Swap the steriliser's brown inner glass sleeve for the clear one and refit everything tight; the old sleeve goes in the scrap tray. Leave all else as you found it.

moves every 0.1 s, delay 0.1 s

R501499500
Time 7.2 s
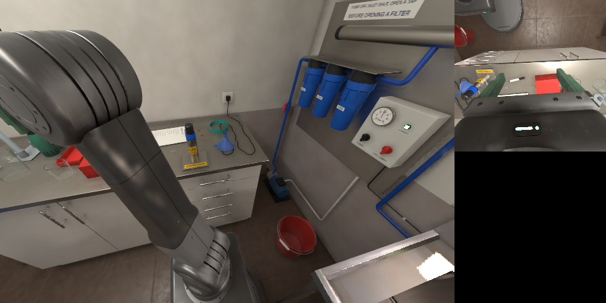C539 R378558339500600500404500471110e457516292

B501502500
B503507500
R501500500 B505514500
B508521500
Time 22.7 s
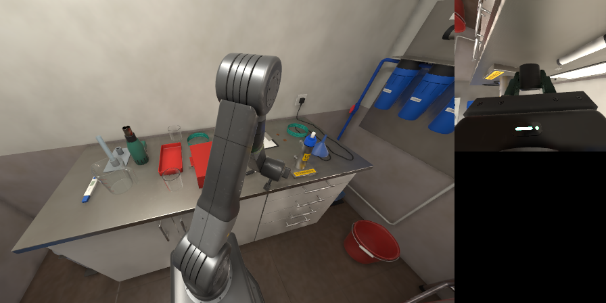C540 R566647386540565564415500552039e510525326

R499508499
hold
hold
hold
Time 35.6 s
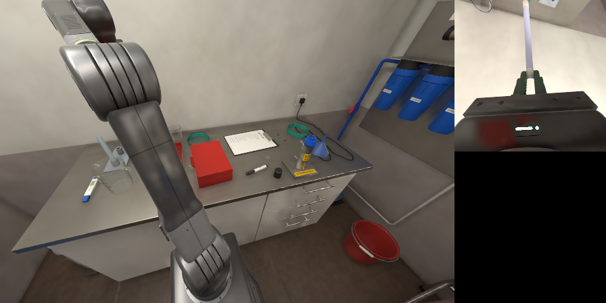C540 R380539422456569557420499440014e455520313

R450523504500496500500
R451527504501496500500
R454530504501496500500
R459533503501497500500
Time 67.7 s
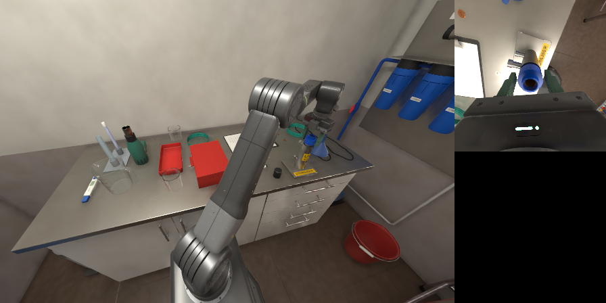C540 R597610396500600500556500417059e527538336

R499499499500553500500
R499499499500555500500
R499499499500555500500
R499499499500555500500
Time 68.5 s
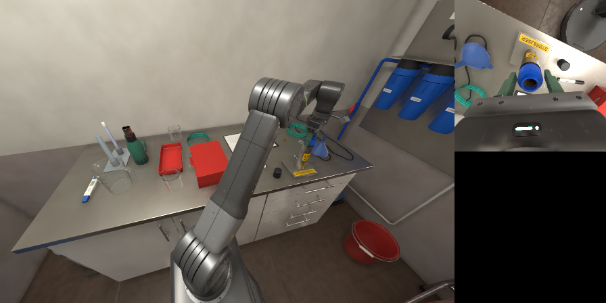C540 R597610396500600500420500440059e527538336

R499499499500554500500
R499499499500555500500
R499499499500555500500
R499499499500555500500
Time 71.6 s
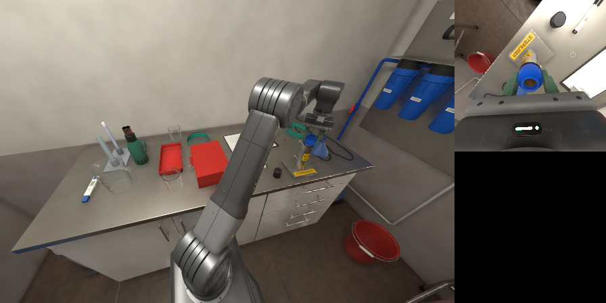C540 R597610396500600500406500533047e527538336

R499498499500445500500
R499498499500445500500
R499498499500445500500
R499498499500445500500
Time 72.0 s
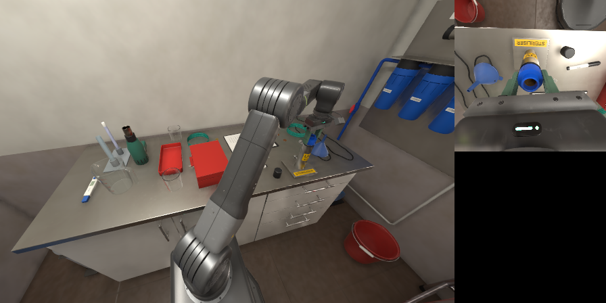C540 R597610396500600500411500454047e526538336

R499498499500445500500
R499498499500445500500
R499497499500445500500
R499497499500445500500
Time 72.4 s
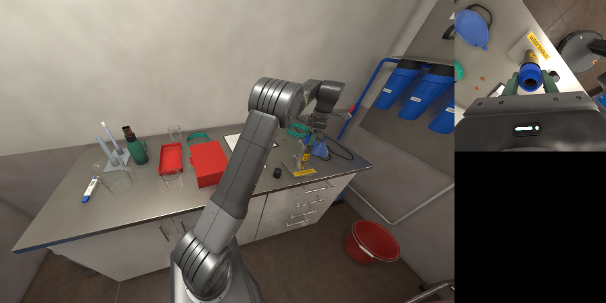C540 R597610396500600500472500404047e526538336

R499497499500445500500
R499497499500449500500
R499499499500468500500
hold
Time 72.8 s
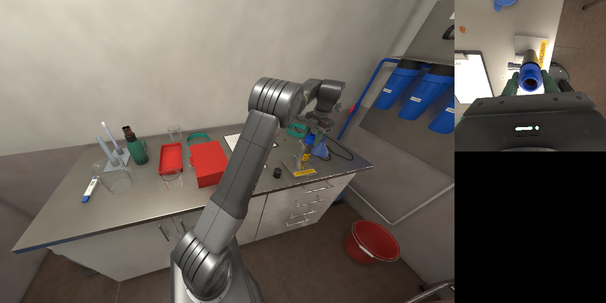C540 R597609396500600500549500413047e527538336

R499500499500498500500
hold
hold
R499489499
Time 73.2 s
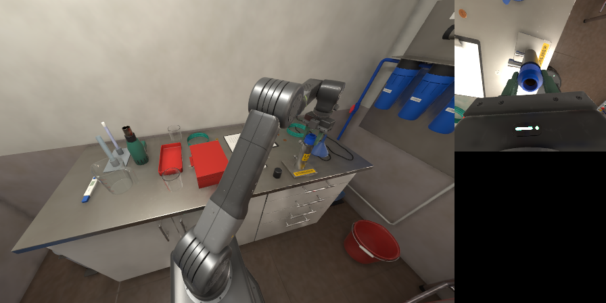C540 R597610396500600500558500419047e527538336

R499479499
R499474499
R498475499500501500500
R491481501500505500500
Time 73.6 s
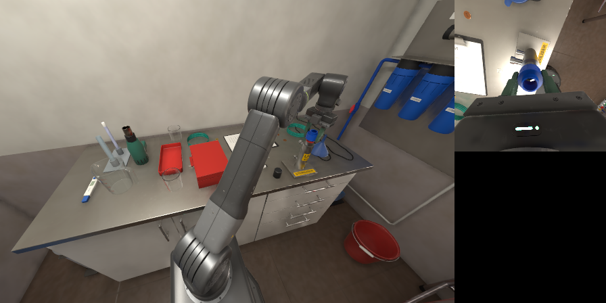C540 R597603396500600500558500419047e526537336

R483490504500510500500
R472503508500514500500
R465513511500517500500
R461520512500519500500
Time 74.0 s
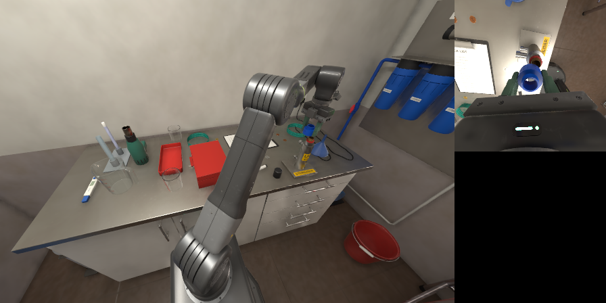C540 R590599398500600500547500412047e522535335

R462523511500520500500
R464524511500520500500
R465526510500520500500
R465527510500520500500
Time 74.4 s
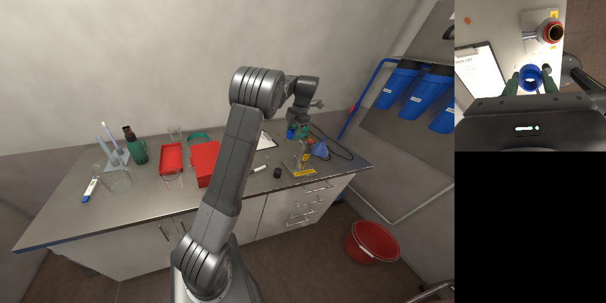C540 R574609403500600500519500402047e514531335

R466527510500520500500
R467528510500520500500
R469529509501520500500
R470530508501519500500
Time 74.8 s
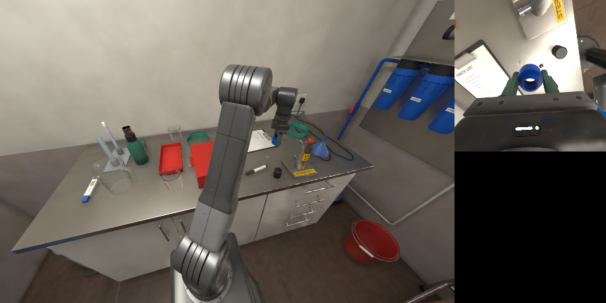C540 R560621408500600499489499401047e508531338

R471531508500519500500
R473532508500520500500
R475533507500520500500
R479533505500520500500
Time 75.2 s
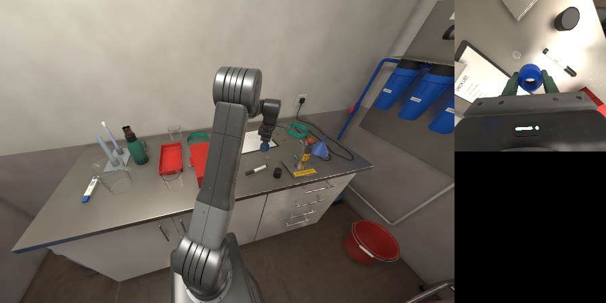C540 R548635412500600499461500408047e505533342

R483532504500519500500
R489527502501516500500
R494521500501512500500
R497517499500507500500
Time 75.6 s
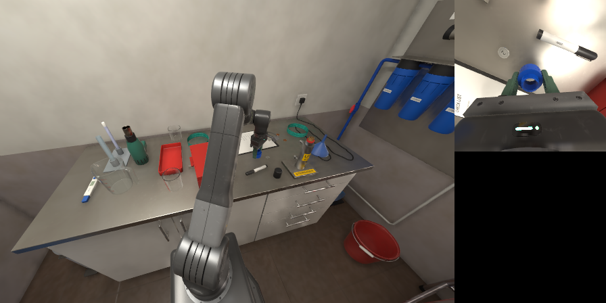C540 R541649414500600499437500422047e503537348

R499513499
R499507499
hold
hold
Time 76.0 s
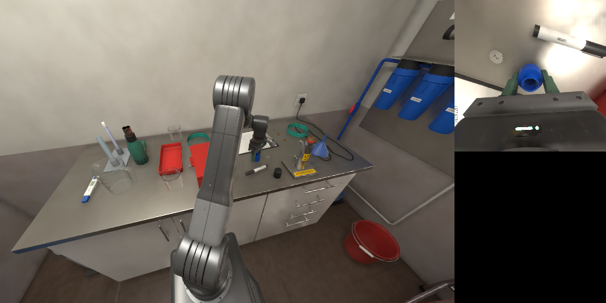C540 R540654414500600499433500426047e503539351

R500501499500500500519
hold
hold
hold
hold
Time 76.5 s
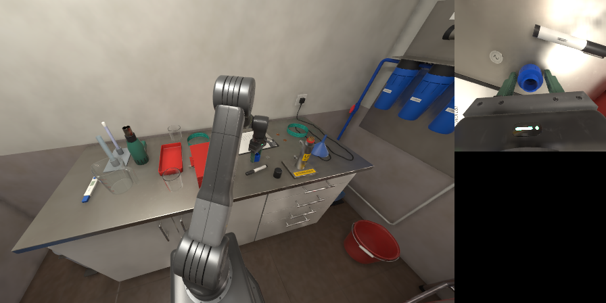C540 R540655414500600499433500426066e504540351

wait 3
R499485498
R499472498501501500500
R501464498503504499500
R504464497504507498500
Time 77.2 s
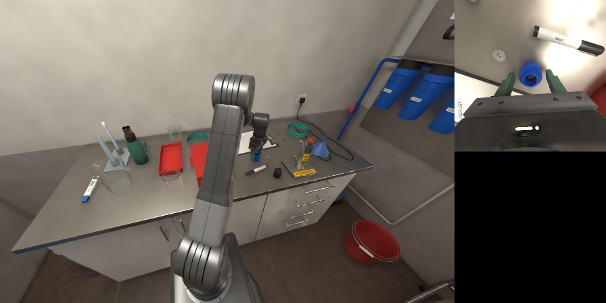C540 R540649414500600500432500426066e503537348

R509466494506512498500
R513471491509515498500
R515475489510516499500
R516476489510517499476
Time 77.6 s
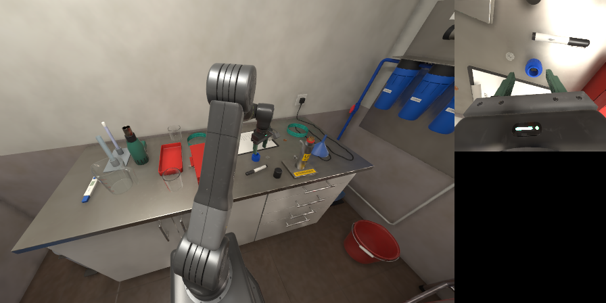C540 R544636412504600509421508439066e501530338

R517477489510517499500
R518478489510517499500
R519479488510517499500
R519479487509517499500
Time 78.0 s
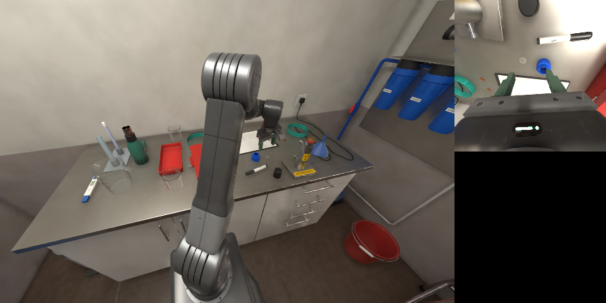C540 R552626408509597522409517462062e501524328

R518479488510517499500
R518479488510516500500
R519479488510516500500
R520480487511517500500
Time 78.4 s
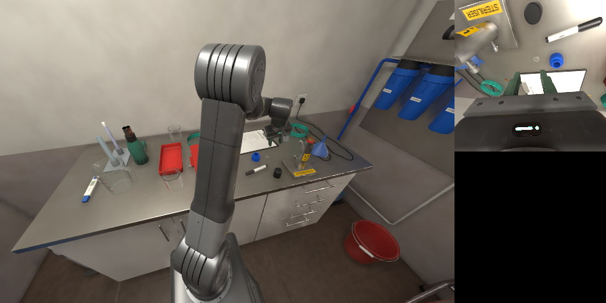C540 R560617404516593533403521489042e500520319

R520480487511516500500
R521480488511516500500
R521481488511516500500
R522481488511516501500
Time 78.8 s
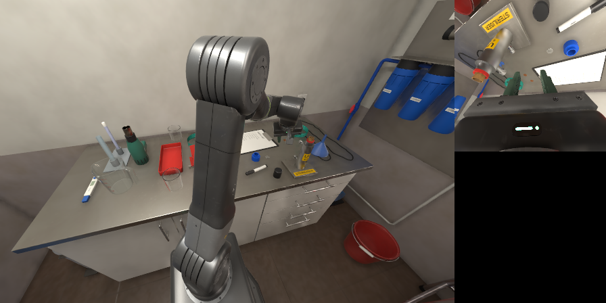C540 R569609399525587543403520516042e499517311

R522481488512516501500
R522482488512515500500
R523483488512515500500
R524484490512515501500
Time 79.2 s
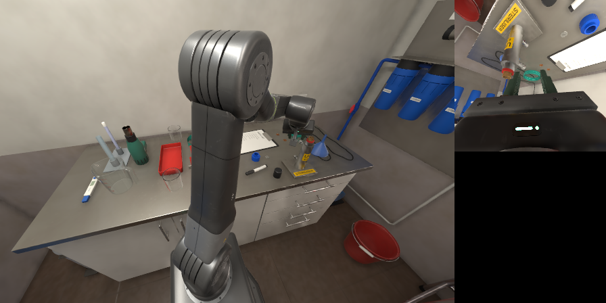C540 R579601394535579550410513541042e498516306

R525487492512514501500
R523491494511512501500
R517497499508509500500
R511501502505505500500
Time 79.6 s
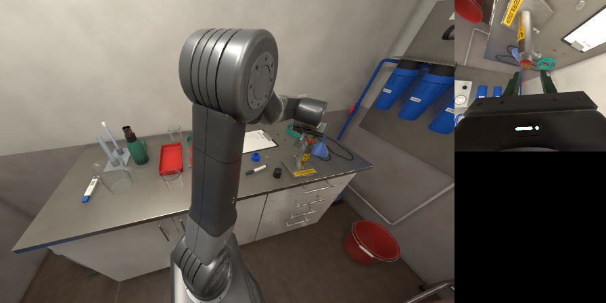C540 R590596390544571555420503560042e500516304

R504502503
R501500501501501500500
hold
hold
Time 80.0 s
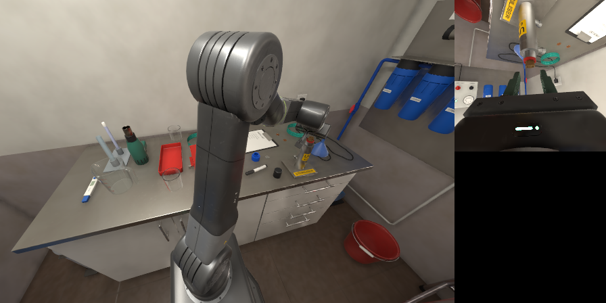C540 R593596391546568556423500564042e501516305

hold
R499500499
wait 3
R504508506
R510516513500500499500
R512519515
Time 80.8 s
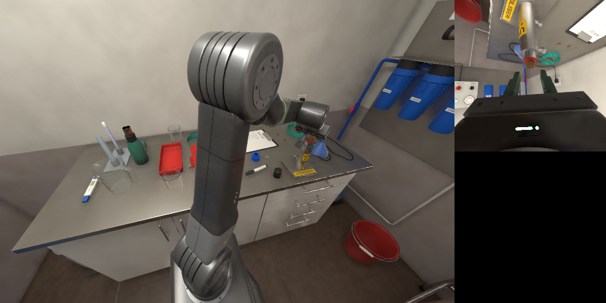C539 R594598392546568556423500564042e502517307

R509514511
R504507506
hold
hold
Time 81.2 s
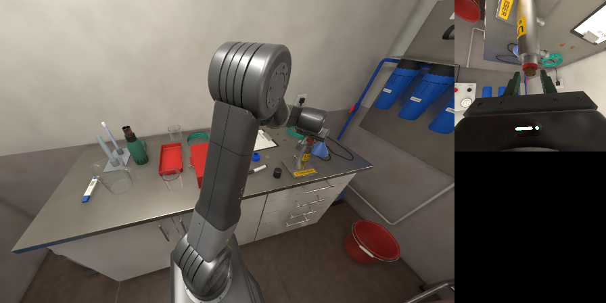C540 R598604397547568556423500564042e507520313

R499499499500500500496
hold
hold
hold
hold
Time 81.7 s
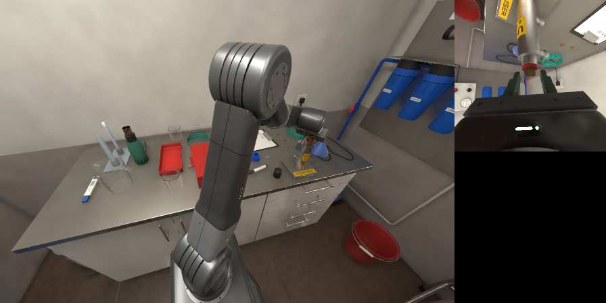C540 R598604397547568556423500564037e507520313

R499499499500500500496
hold
R499499499500500500496
hold
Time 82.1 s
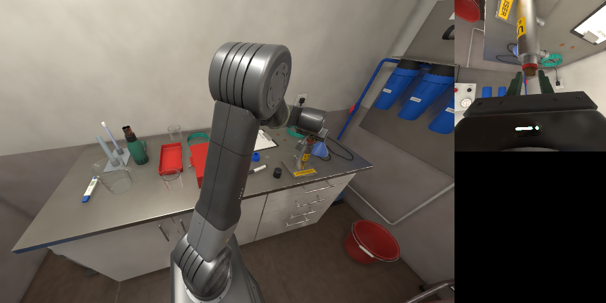C540 R598604397547568556423500564029e507520313

R499500500500500500496
hold
R499499499500500500496
hold
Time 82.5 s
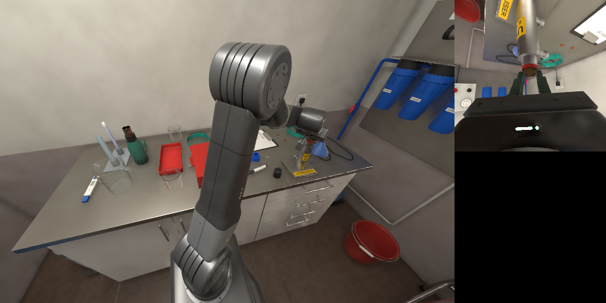C540 R598604397547568556423500564022e507520313

R499499499500500500496
hold
R499499500500500500496
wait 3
R499476499
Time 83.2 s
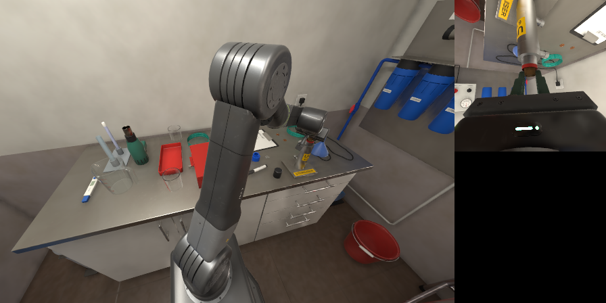C540 R598604397547569556423500564022e507520313

R499453499
R498442498
R499443499
R500443500
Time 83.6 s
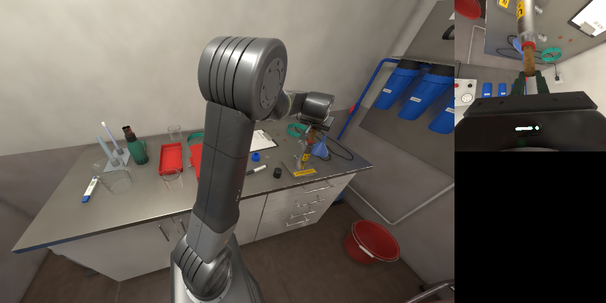C540 R598589397547569556423500564022e504517308

R500444500
R499444500
R499447500
R499466499
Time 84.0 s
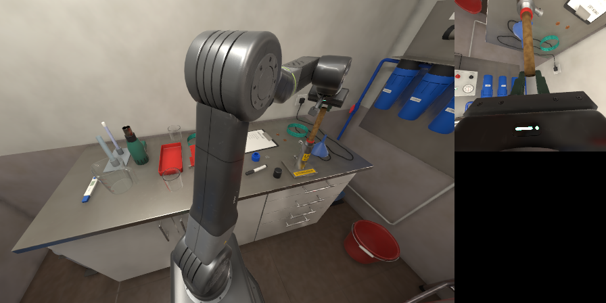C540 R598565397547569556423500564022e500516304

R499488499
hold
hold
hold
